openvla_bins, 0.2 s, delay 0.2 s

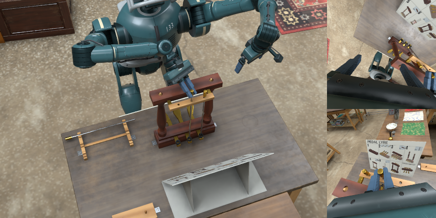R 110 -62 1696, 53 83 18, -74 56 -38, 13. L 335 -182 1698, -13 40 91, -79 52 -34, 110. Base. Camera 1750, -2 -58 -82

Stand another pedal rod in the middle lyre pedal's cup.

128 132 134 128 128 128 0 128 128 128 128 128 128 255 128 128 128
